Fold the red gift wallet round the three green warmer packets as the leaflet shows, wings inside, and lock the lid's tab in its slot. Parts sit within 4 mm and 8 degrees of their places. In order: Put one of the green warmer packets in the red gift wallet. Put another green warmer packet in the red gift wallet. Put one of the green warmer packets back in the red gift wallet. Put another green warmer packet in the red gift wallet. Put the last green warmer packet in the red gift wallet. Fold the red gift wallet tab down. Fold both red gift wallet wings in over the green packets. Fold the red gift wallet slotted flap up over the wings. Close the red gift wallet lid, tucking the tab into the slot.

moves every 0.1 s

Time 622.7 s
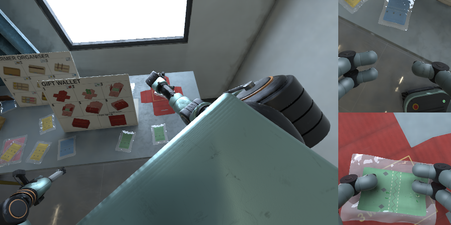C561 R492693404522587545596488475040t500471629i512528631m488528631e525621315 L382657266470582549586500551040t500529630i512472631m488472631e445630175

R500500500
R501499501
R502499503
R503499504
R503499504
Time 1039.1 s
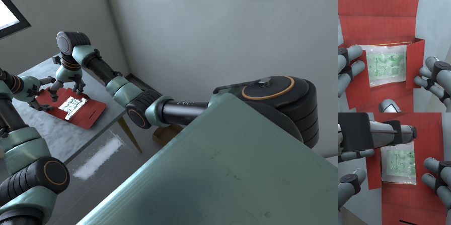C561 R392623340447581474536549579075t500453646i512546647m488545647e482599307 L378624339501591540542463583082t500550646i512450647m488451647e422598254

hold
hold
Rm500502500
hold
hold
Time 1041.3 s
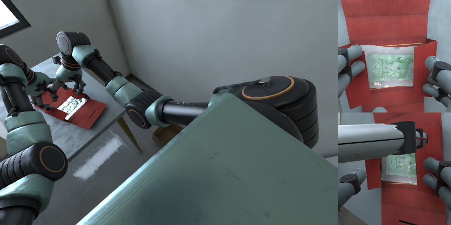C561 R392623340447581474536549579075t500453646i512546647m488546646e482599307 L379628340490598518547489587082t500550646i512450647m488451647e424587262

R501499499 L503504502487501507500
hold
hold
L500499498500500500500
hold
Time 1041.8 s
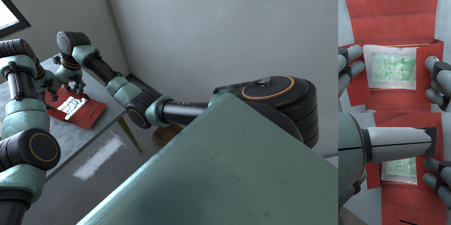C561 R392623340447581474536549579075t500453646i512546647m488546647e482599307 L380629340484599506548503588082t500550646i512450647m488451647e424579266

Rm500500501 L501499499
Rm500500501
Rm500500501
Rm500500499
hold
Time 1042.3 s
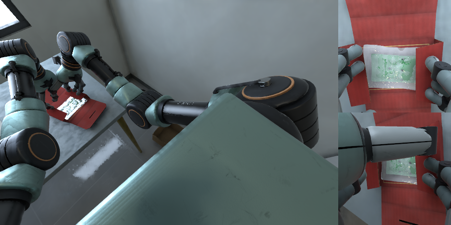C561 R392623340447581474536549579075t500453646i512546647m488545647e482599307 L380629341484599506548503588082t500550646i512450647m488451647e424579266

hold
hold
hold
L501500499
L501500500501500500500t500498500i500501500m500502500
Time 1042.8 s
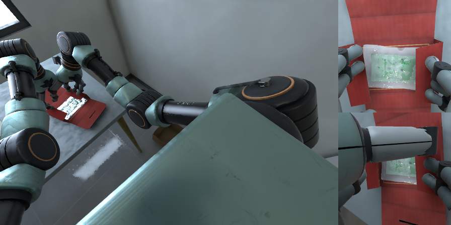C561 R392623340447581474536549579075t500453646i512546647m488545646e482599307 L380629341484599506548503588082t500550646i512450647m488451647e424579266

L502499501
L502499501501500500500
Li500501500
L502499500501500500500t500499500m500502500
Li500501500
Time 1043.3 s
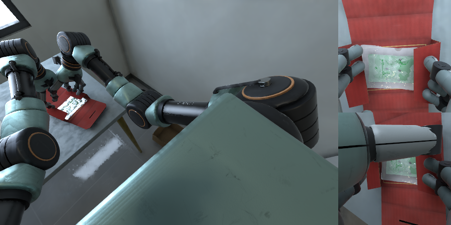C561 R392623340447581474536549579075t500453646i512546647m488545646e482599307 L380629342485599507548501588079t500548646i512451647m488452647e424578266

Li500501500
Rm500500501 Lt500499500
Li500501500
Lt500499500m500502500
Rm500501500 Li500501500
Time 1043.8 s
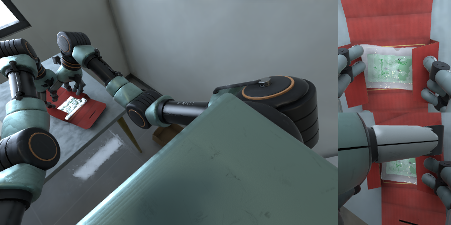C561 R392623340447581474536549579075t500453646i512546647m488545647e482599307 L380629342485599507548501588078t500547646i512452647m488453646e424579266

Lt500499500i500501500
Lt500499500i500502500
hold
Lt500499500m500502500
Rm500502500 L499497495503498498500m500501500
L497494490507496496500t500502500i500499500m500499500
L494491485511496494500t500504500i500498500m500497500
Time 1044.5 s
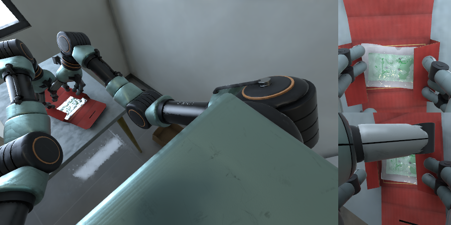C561 R392623340447581474536549579075t500453646i512546647m488545647e482599307 L380628340487598512546496589075t500546646i512454647m488455646e425583264

L493488482513498494500i500497500m500496500
L492489479514500494500
L491493476514500493500m500497501
L491500476512500493500
L491507478511500494500m500499500
